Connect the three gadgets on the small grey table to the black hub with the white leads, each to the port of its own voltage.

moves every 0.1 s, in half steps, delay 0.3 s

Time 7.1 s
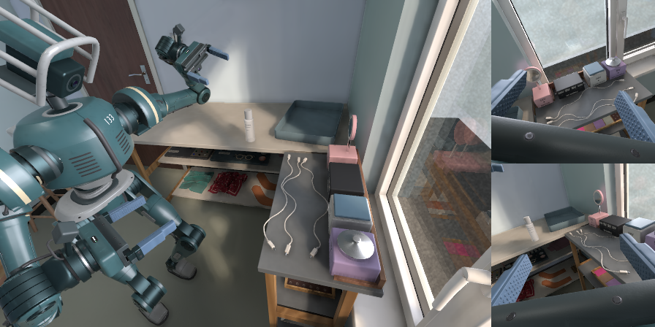C537 R445589329564507576576500436110e360639304 L474547439583529452444541428110e437588513

hold
R500494500 L500494500
R500480500e500482500 L500480500e500480500
R500464500e500464500 L500464500e500464500
R500452500e502454498 L500452500e498452502
R500452500e504454496 L500450500e496448504
R500454500e502458498 L500454500e498452502
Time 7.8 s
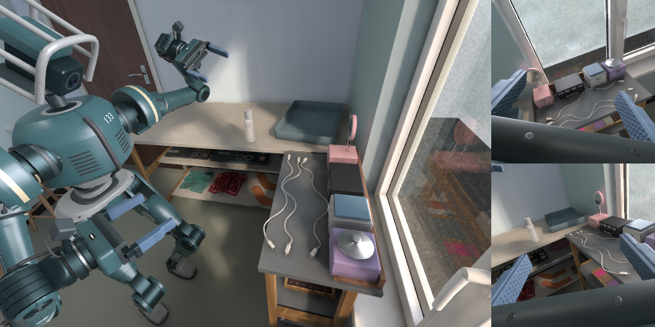C537 R445585329564507576576500436110e361637303 L474544439583529452444541428110e436586513

R500460500e500460500 L500460500e500460500
R500468500e496464504 L500470500e504472496
R500484500e493478507 L500486500e507492493
hold
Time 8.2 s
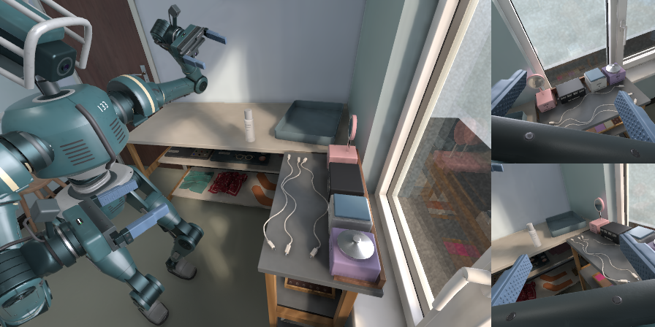C537 R445574329564507576576500436110e361626303 L474532439583529452444541428110e436573514

R500502500
hold
hold
hold
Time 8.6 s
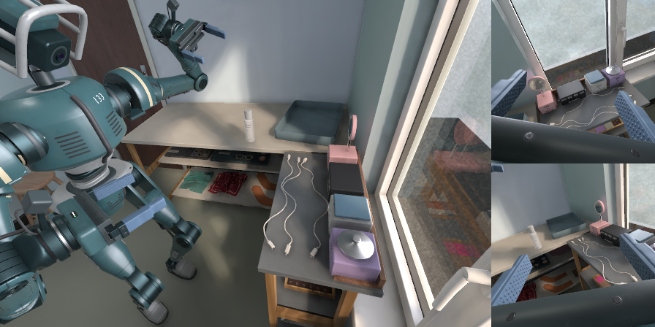C537 R445572329564507576576500436110e360623304 L474531439583529452444540428110e437572513

B507500509
B519501524
B534503542
B545504555
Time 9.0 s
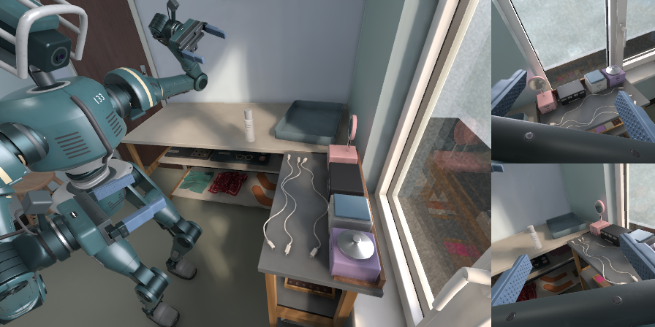C537 R446572329564507577577499436110e362623303 L474530440583529453445541427110e436572513

B551505563
B550505563
B545505557
B536504546
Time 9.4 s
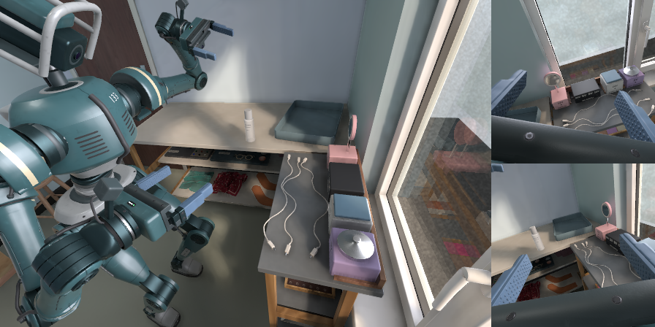C537 R469572336554507584584500446110e383623300 L483531449588529464454541421110e436572517

B524502530
B509500512
hold
hold
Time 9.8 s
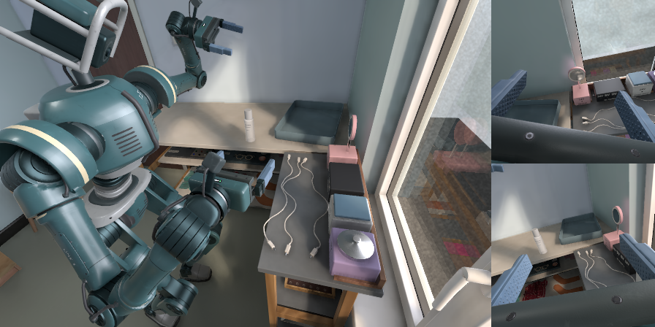C537 R496573349539507592592500460110e419623300 L492531463593529478467540415110e434572522

hold
hold
hold
hold
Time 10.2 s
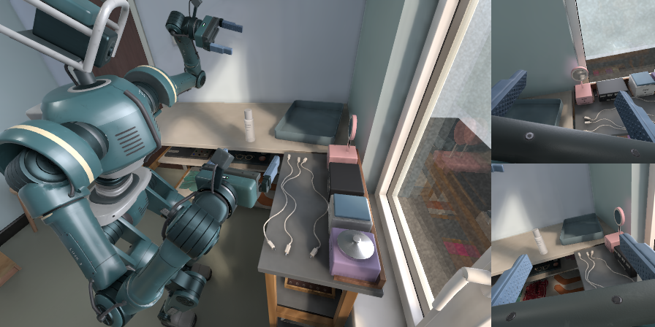C537 R496572349539507592592500461110e423623300 L492531463593529479468541414110e434572523

Re492492478
Re478476445
Re469462427
R500498500e469452425
Re472448430
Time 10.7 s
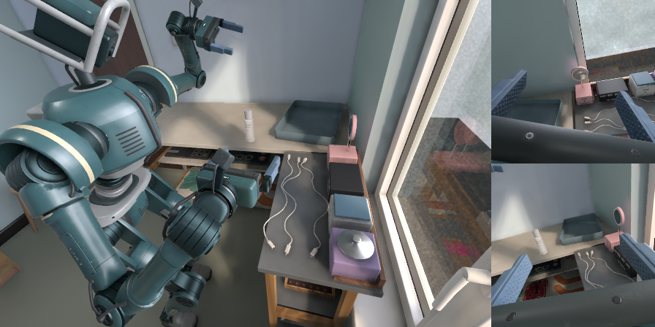C537 R496572349539507592592500461110e422622299 L492531463593529479468541414110e434572523

Re475444436
Re478442443
Re481440450
Re484440454
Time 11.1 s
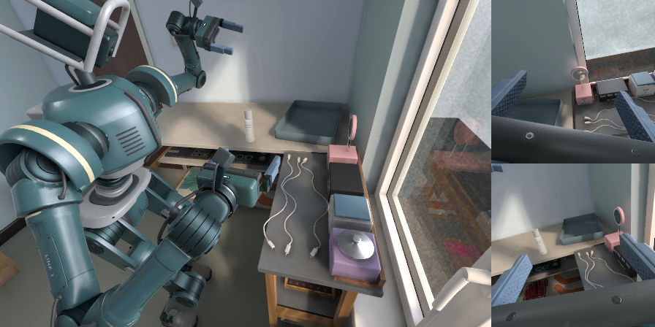C537 R496572349539507592592500461110e415610280 L492531463593529479468541414110e434572523

Re487442461
Re488444467
Re491444472
Re492448476
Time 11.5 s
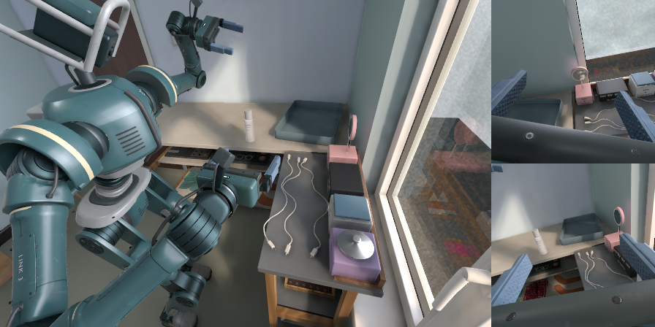C537 R496572349539507592592500461110e412600272 L492531463593529479468541414110e434572523

R500500498e493452480
Re495454483
Re497456485
Re500460490
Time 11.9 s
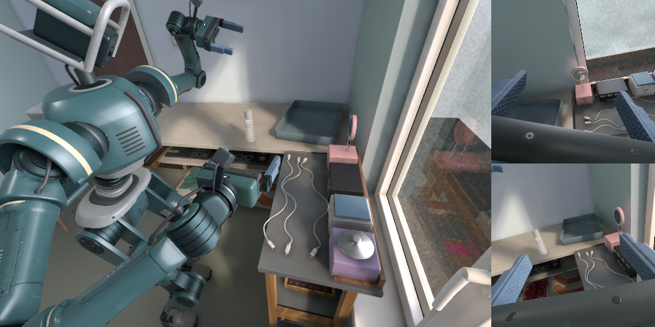C537 R496572349539507592592499461110e410588266 L492531463593529479468541414110e434572523

Re499462492
Re498460491
Re499464494
R500498500e497468493
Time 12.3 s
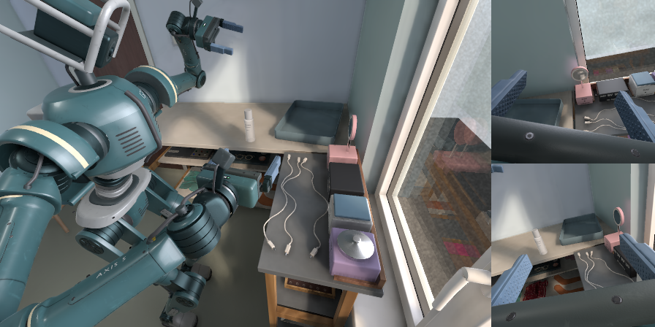C537 R496572349538507592592499462110e409579262 L492531463593529479468541414110e434572523

R502500498502502500500e501466496
Re499466496
R500500500500500500460e502470498 L500500500500500500460
R500502502500502502500e498480498 L504506501
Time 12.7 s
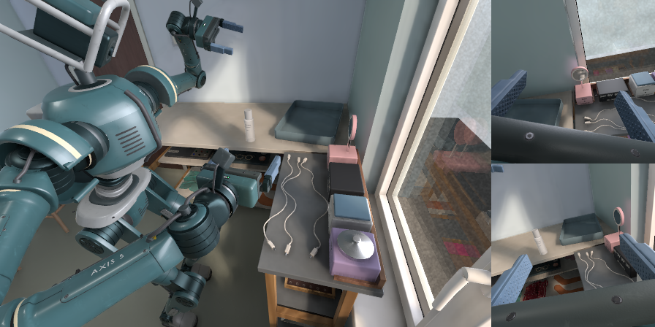C537 R496572349539507592592499461110e409569261 L492531463593529479468541414110e434572523

R502504500500504502500 L508512499500498502500
R504508501499508504500 L515524497498498502500
R506512499499514506500 L523534496497496504500
R510518500499522508500 L533550496495494505500
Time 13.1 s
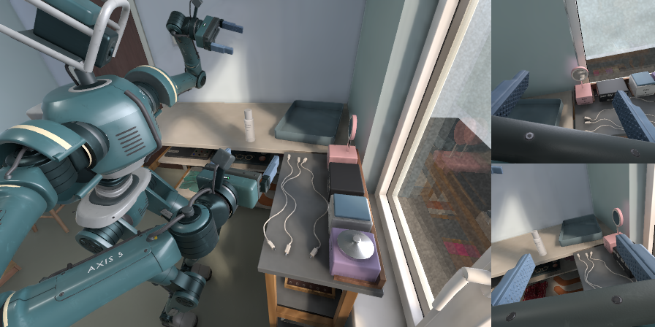C537 R497573349540507592592500460097e409565261 L492531463593529479468541414100e434573522

R512522500498526510500 L542562496495492505500
R514526501500530512500 L552574495495492507500
R514528501499534514500 L558580496494490509500
R514530501499536514500 L556586494493490507500
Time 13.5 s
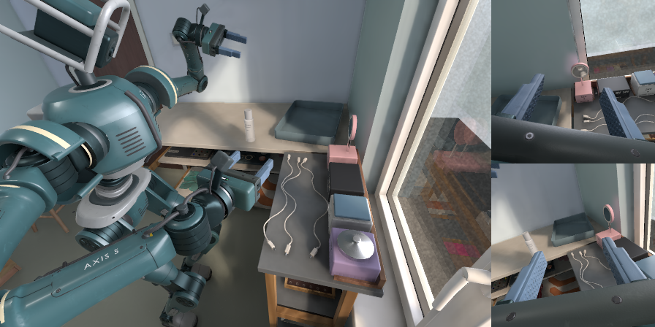C537 R498575349548509587587503451070e408565260 L497538463593531481470538413070e435578521

R514530501499536514500 L552588491493490507500
R514530499499536514500 L554588492493488507500
R513530496497538516500e534470512 L556586494493488507500
R513534498497538516500e542480514 L556588494492490509500
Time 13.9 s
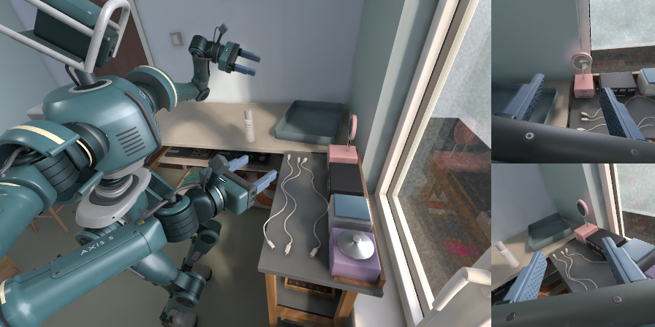C537 R501581349567515573572511432070e408561260 L509556462592536486474532409070e435588518

R513534498497536516500 L556586494492490509500
R513532496499536514500 L558586495493490507500
R511532496499536514500 L558586495493490507500
R509532496497536514500 L554584496494488509500
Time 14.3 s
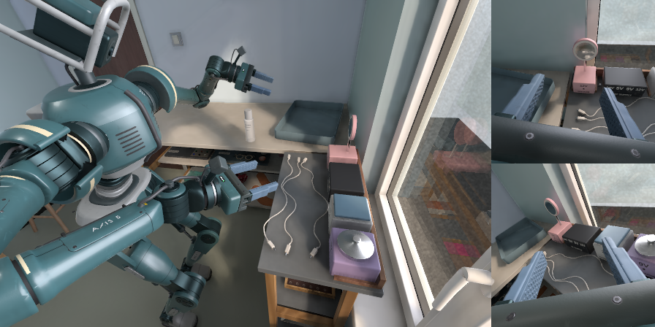C537 R504587349582524552549516415070e415554262 L520575460591540492480526406070e435596515

R509532496497536516500 L552582495492488509500
R509530496499536516500 L544578494490486510500
R509530498499538514500 L536572492490484512500
R507532497497538514500 L526564491489482514500e523512476
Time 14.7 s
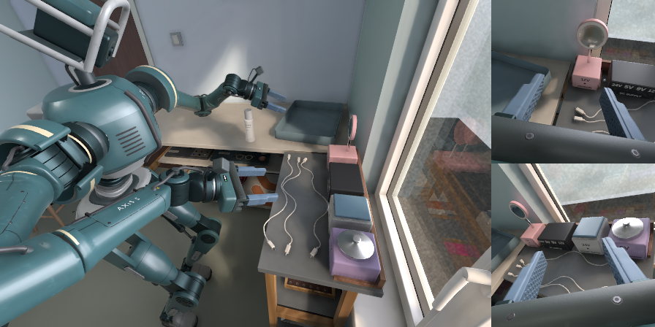C537 R506594349590534529523519405070e426553267 L532594459589545497486521403070e438605508

R507532497497536514500 L518558491487480516500e527486497
R507530495497536514500 L507548493487478516500e527484499
R505530497499536514500 L499542492487478516500e525496488
R505530497499536514500 L495532493487482514500e517506483
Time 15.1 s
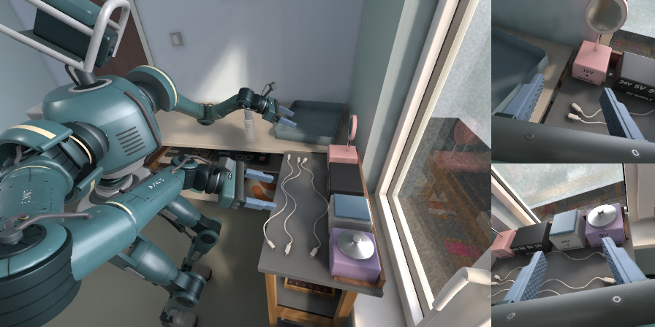C537 R508602348589545500491519402070e444553279 L541611456584554504497511401070e444610500

R502530498497536516500e544502557 L495524495490486512500e511508484
R502530498497536516500e542498559 L497518495492490509500e509506485
R502530498499536514500 L498514498495494505500
R502532498499536514500 L500506498497496504500
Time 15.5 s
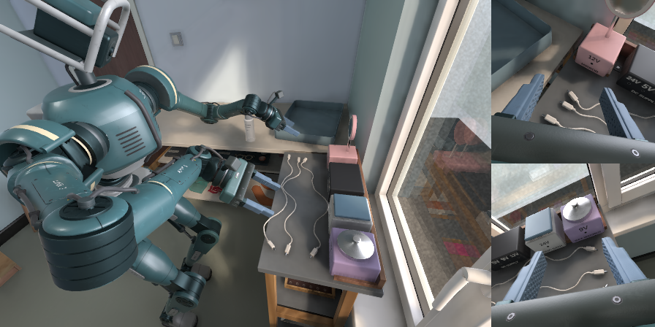C537 R509608347583553480467516407070e452554287 L541619455577563510510503401070e447610498

R502530498497536514500
R502528500497534514500 L500500500
R500524500500532512500
R500522500500526510500e514508533
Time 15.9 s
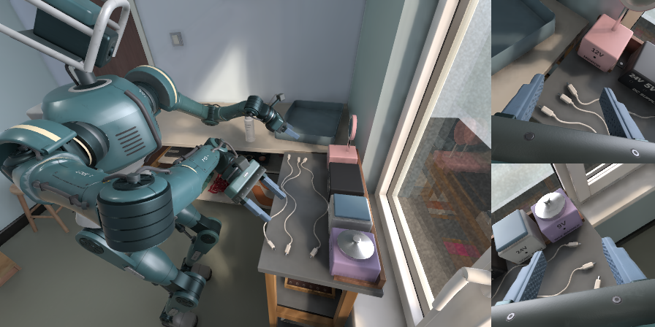C537 R510615347566561456439509421070e461558302 L541621454573567512516500401070e449611496

R500518500501520508500e512492533
R500512502499514506500e509486526
R500508502499510504500e507490520
Re502488509
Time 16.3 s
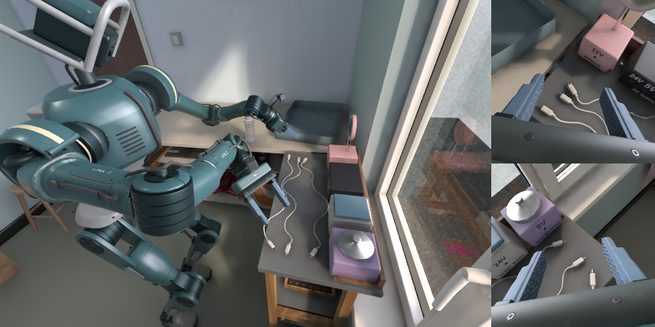C537 R510620347550566444424503435070e464561308 L541621454573567512516500401070e449611496

hold
R500500500
hold
L500500500500500500490
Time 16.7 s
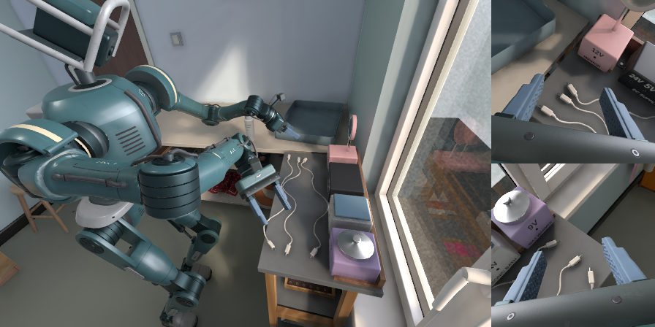C537 R510622347544567440419500442070e465558312 L541621454573567512516500401070e449611496

L502504498e503492505
L507512497500496500500e508484510
L515526497500492498500e519468516
L521542496500490500500e529452520
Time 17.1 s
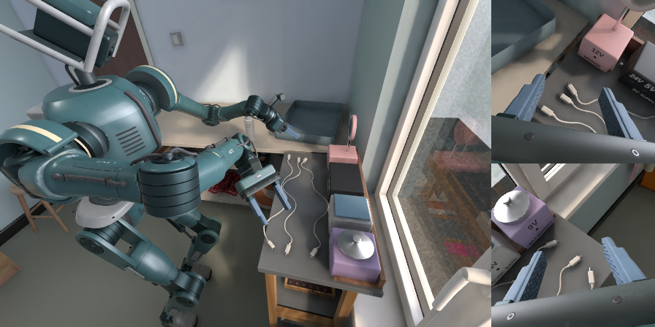C537 R510621347544567440419500441070e465558312 L541622454573567512516500401060e449610496

L525554497500486500500e542440516
L529562495500482500500e553438502
L529560495500482500500e551450489
L525554495500484500500e542466479
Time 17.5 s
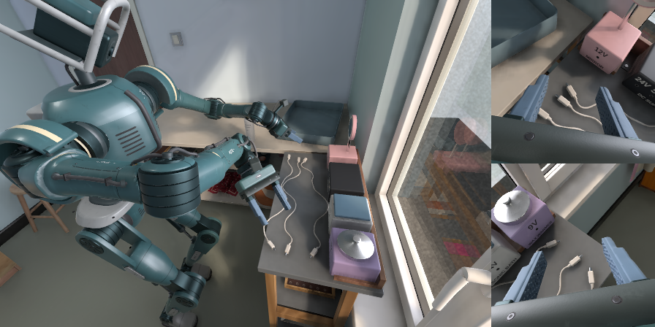C537 R510621347544567440419500441070e465558312 L544628453573567517522500402060e453604499

L517542497500490500500e530480481
L511526498500494500500e517490487
L504514499500496500500e507496493
hold
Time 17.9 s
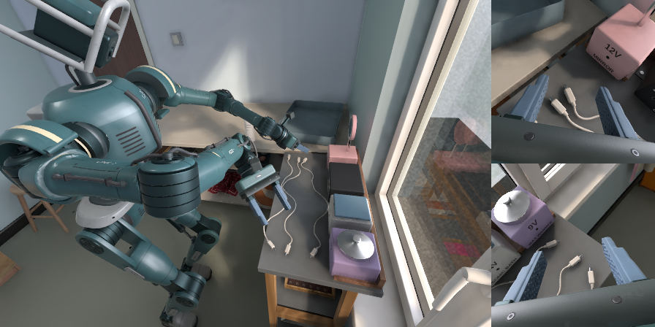C537 R510621347544567440419500441070e465558312 L550640452571566526534501406060e463594497

hold
hold
hold
hold
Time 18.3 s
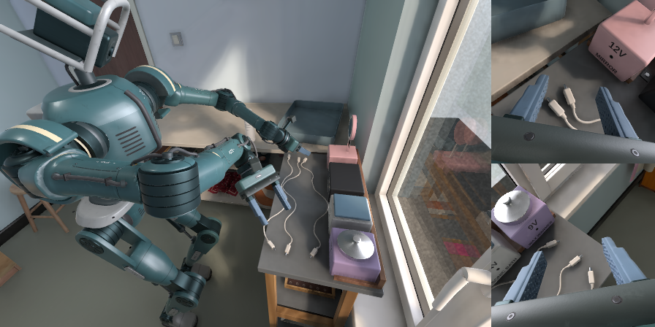C537 R510622347544567440419500441070e465558312 L551643452570566528536500407060e466592495

L498502498
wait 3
L502508500500500500471
L506518503e504496499
L509530504e509492496
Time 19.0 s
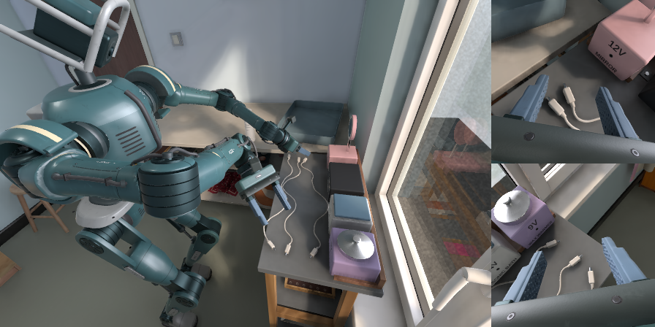C537 R510622347544567440419500441070e465558312 L551643452570566528536500407060e466593495

L513536505e512492490
L510536502e510494490
L506530499498502500500e508496491
L502522500e507494495
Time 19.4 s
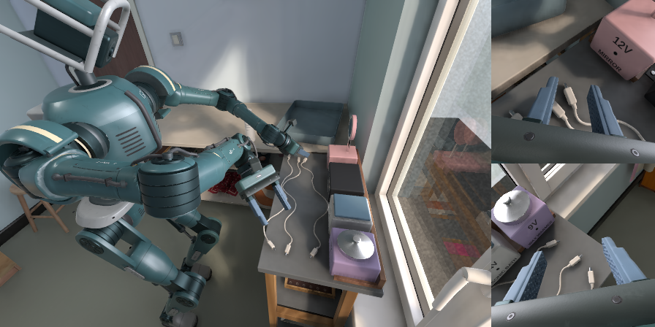C537 R510622347544567440419500441070e465558312 L553647453570565528536501407033e467592494

L500516500500500500500
L500508500
hold
hold
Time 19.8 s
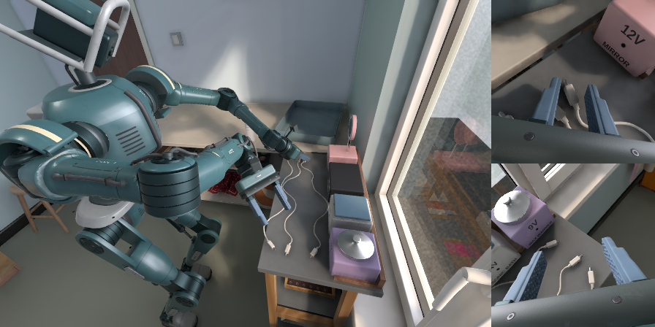C537 R510622347544567440419500441070e465558312 L554653453571566527536500407031e468591492

L500500500500500500484
hold
L502500500
hold
hold
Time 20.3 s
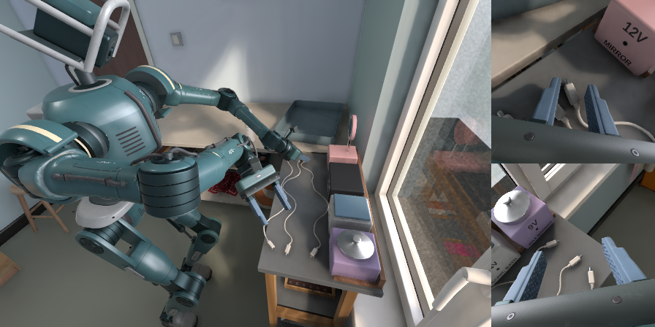C537 R510622347544567440419500441070e465558312 L554654453571565527536500407028e469591492

hold
hold
hold
L500500500500500500492
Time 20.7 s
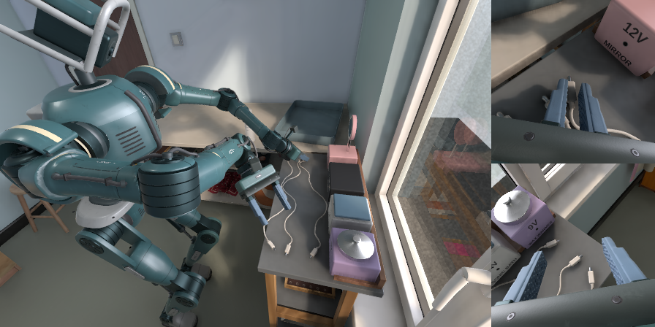C537 R510622347544567440419500441070e465558312 L554654453571565527536500407015e469591492

L500500500500500500492
L500500500500500500493
L500500500500500500494
L498498498500502500495
